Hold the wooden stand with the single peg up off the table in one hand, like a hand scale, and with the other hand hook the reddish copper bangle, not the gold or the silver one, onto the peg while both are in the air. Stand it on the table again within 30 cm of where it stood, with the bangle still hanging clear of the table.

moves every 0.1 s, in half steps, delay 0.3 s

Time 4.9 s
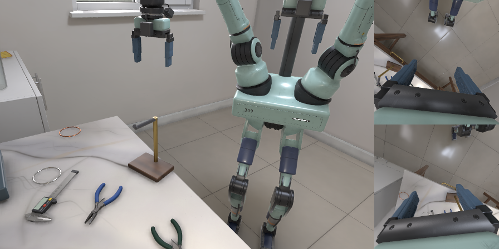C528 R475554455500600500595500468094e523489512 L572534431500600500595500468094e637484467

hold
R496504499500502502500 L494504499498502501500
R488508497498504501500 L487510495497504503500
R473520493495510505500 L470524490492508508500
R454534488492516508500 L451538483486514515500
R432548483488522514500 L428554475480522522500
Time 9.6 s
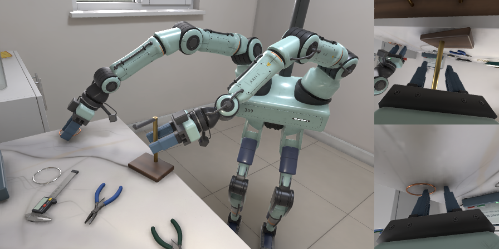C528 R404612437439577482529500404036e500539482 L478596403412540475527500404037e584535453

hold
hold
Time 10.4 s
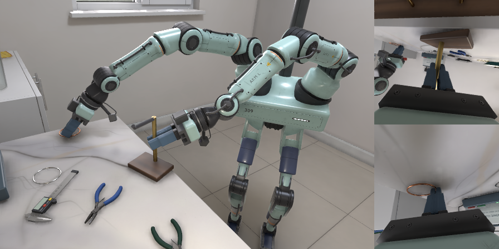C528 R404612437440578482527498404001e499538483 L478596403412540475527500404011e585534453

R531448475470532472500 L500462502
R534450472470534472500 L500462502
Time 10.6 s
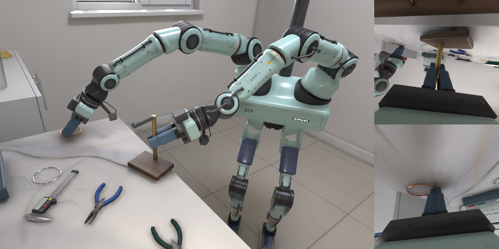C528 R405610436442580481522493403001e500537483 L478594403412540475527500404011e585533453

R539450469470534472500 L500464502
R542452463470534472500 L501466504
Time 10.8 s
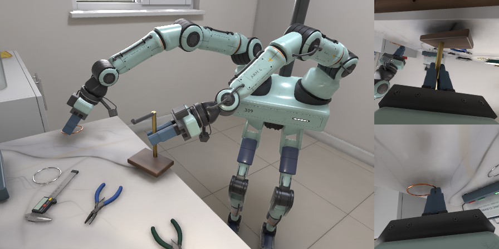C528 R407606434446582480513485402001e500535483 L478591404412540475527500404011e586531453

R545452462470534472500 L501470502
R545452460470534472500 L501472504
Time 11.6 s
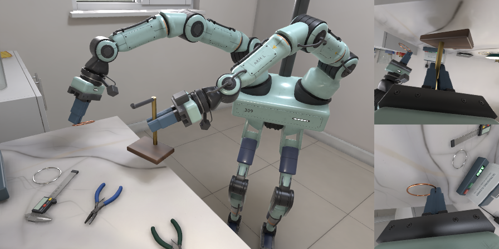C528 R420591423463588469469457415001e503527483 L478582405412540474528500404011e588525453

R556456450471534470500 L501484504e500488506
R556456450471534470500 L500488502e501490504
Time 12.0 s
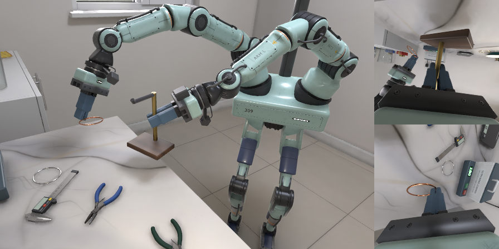C528 R429584415470587460448450431001e506522483 L478579405412540474528500404011e588523455

R554458450470534472500 L500490506e500494506
R552458451470534472500 Le500494506
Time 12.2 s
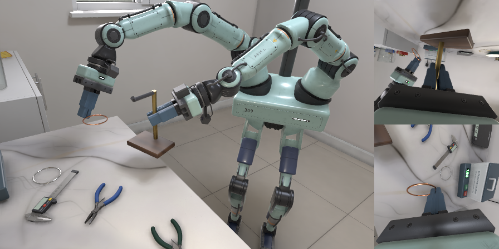C528 R433581411473586456437450440001e508520483 L478578405412540474528500404011e588523455

R554460452468534471500 L501492504
R551458453468534471500 L501494504
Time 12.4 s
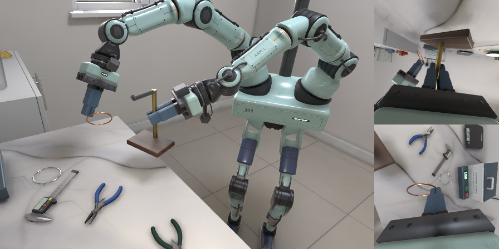C528 R437578408475584452429451450001e509517483 L478577406412539474529500404011e588522456

R549460455468534471500 L499494504
R546462456471536470500 L501496504
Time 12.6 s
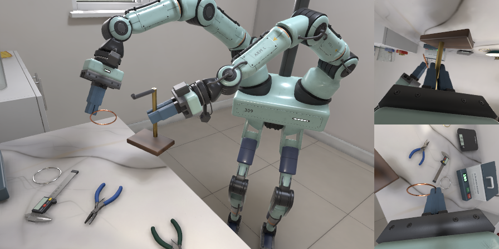C528 R441575404477582447421453461001e511515484 L478577406412539474529500404011e588522456

R544464458471534470500 L499496504498498500500
R542464459471534470500 L501496502
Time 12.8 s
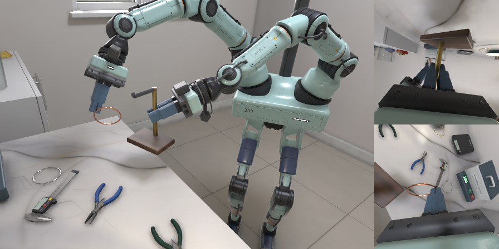C528 R445571400478579442414456473001e513512484 L478576407412539474529500404011e588521456

R539466462470534472500 L499498504
R536466466470534472500 L501498504
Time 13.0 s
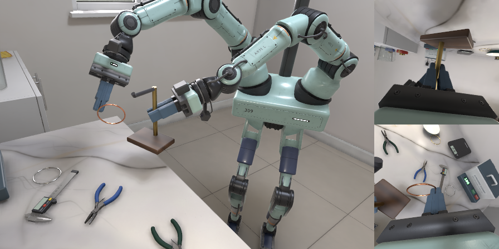C528 R449569397478576438409462485001e515510485 L478576407412539474529500404011e588521457

R532470471472532474500 L501498504
R527472474475530477500
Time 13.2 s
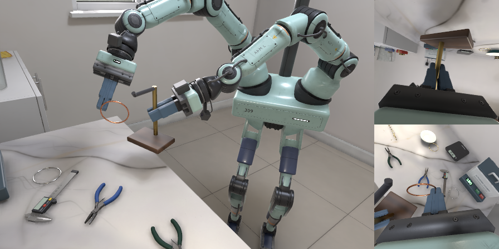C528 R452566393478572435405468496001e516508485 L478576407412539473530500404011e588520458

R520478480480522482500 L500498502
R514486485487516486500
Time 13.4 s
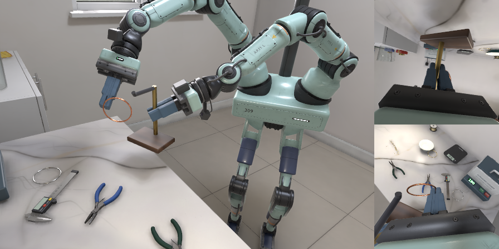C528 R455563391478569431403476507001e518506486 L478576408412539473530500405011e588520458

R508492492
hold
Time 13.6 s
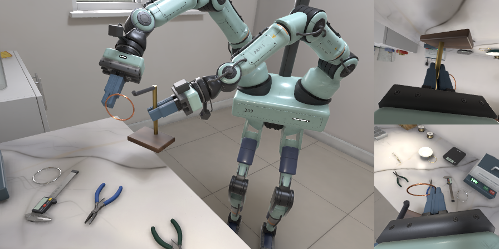C528 R457561389476565428403482516001e519505486 L478576408412539473530500405011e588520458

hold
hold
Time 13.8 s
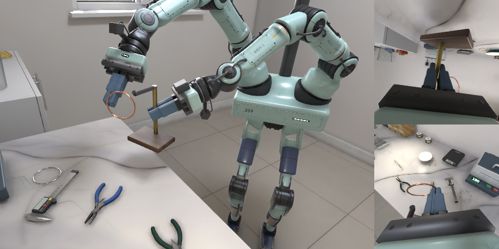C528 R458560388475564427403486521001e519504486 L478576408412539473530500405011e588520458

hold
R502500507
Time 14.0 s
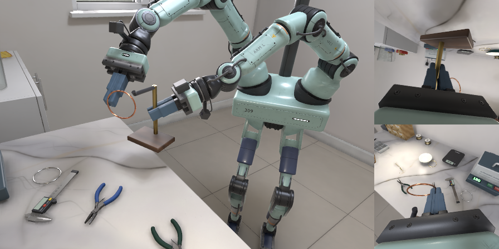C528 R458560387475563427403488522001e520504486 L478576408412539473530500405011e588520458

R507498514
R513498528
R523498541
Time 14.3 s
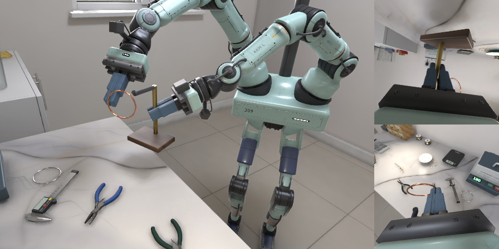C528 R458560387475563427403488522001e520504486 L478576408412539473530500405011e588520458

R530498553
R536500561
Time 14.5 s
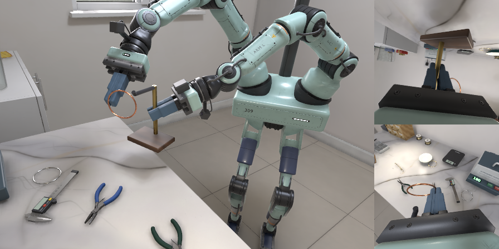C528 R459560388475563427403488522001e520503488 L478576408412539473530500405011e588520458

R536506559
R532514554
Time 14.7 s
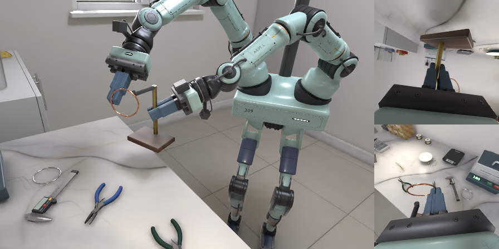C528 R461560392475563427403488522001e520500492 L478576408412539473530500405011e588520458

R525520539
R517522529
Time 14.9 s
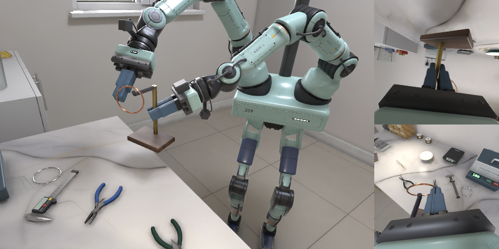C528 R463559396475563427403488522001e521496496 L478576408412539473530500405011e588520458

R512520518
R506514510
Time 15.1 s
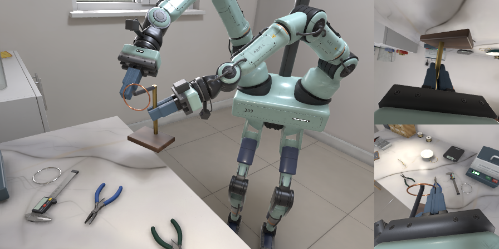C528 R466561400475563427403488522001e522494500 L478576408412539473530500405011e588520458

hold
hold
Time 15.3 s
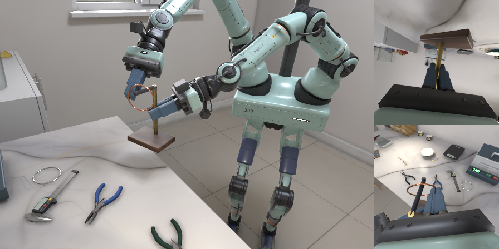C528 R467562402475563427403488522001e521494501 L478576408412539473530500405011e588520458

hold
hold
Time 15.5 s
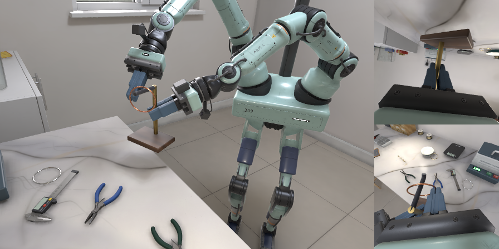C528 R468563403475563427403488522001e521494502 L478576408412539473530500405011e588520458

R500504500
R500506500500500500513
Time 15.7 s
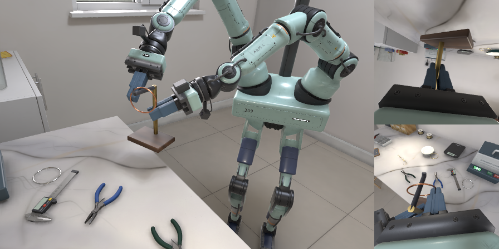C528 R468564403475563427403488522001e521494502 L478576408412539473530500405011e588520458

hold
hold
hold
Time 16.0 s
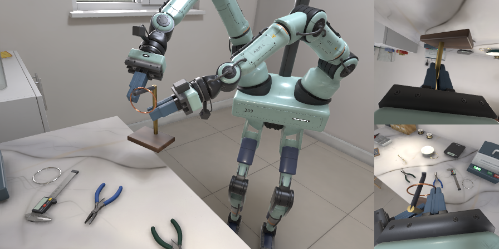C528 R468564403475563427403488522010e521494502 L478576408412539473530500405011e588520458

R502500500
R502496507
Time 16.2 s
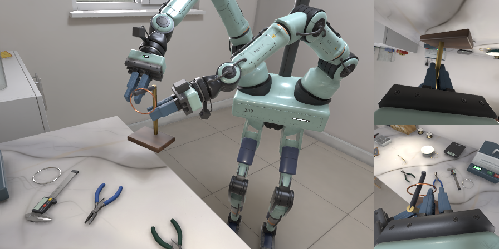C528 R468564403475563427403488522014e521494502 L478576408412539473530500405011e588520458

R505490514
R509482531
R515472547 L500500500
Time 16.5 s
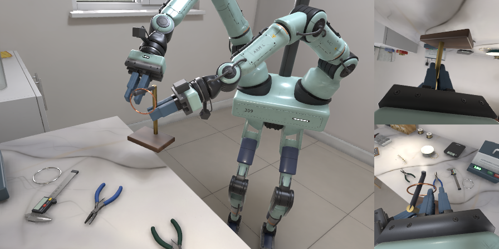C528 R468564403475563427403488522014e521494502 L478576408412539473530500405011e588520458

R519462563 L496506493500498500500
R523456572 L491514487
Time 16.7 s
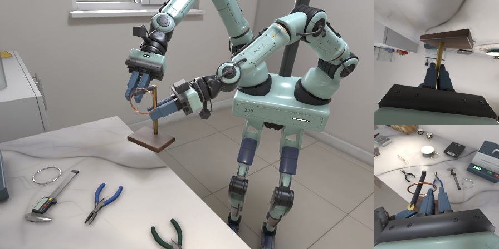C528 R468563405475563427403488522014e521493503 L478576408412539473530500405011e588520458

R524456574 L482528475500496500500
R521460570 L475540467500496500500
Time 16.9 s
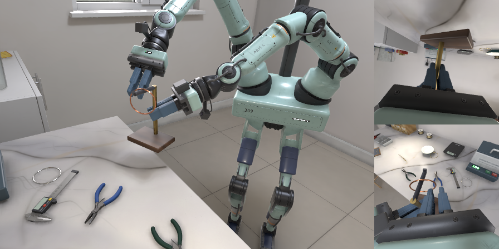C528 R469561409475563427403487522014e523490508 L478576408412539472530500405011e588520458

R517470556 L473558462500494500500
R512478540 L473568460500494502500
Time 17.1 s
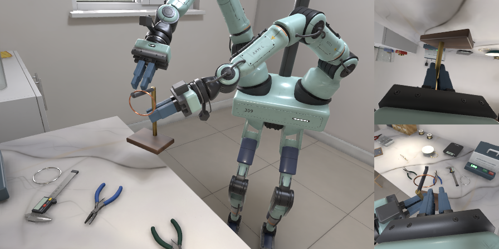C528 R471557415475563427403487522014e525488513 L477578406413540472531500405011e587523457

R508488525 L477572467500494502500
L482568475
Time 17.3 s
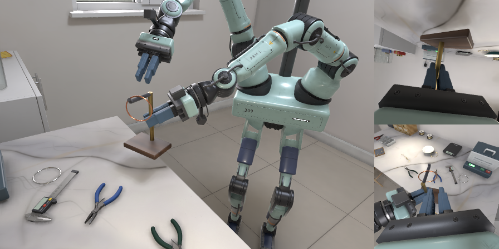C528 R473554420475563427403487522014e527485519 L475582404413540471532500405011e586528455

L487556484500496500500
L492542490
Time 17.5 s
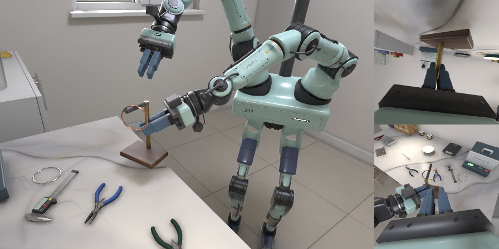C528 R474553423475563427403488522014e528485521 L473587401413540469533500406011e584536453

L497526495
L499514498
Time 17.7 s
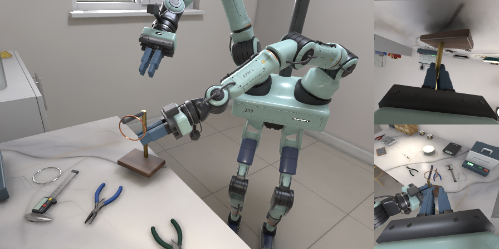C528 R474553423475563427403488522014e528485522 L472592399414539469534500406011e582541453

hold
hold
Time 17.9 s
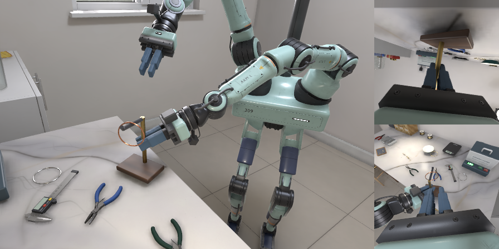C528 R474553423475563427403488522014e528485522 L471595399414540468535500406011e582544453

hold
hold
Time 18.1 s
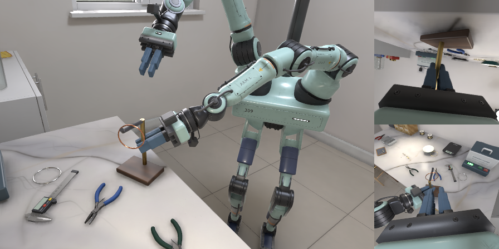C528 R474553423475563427403488522014e528484522 L471596399414539468535500406011e582545453

L500502500500500500521
hold
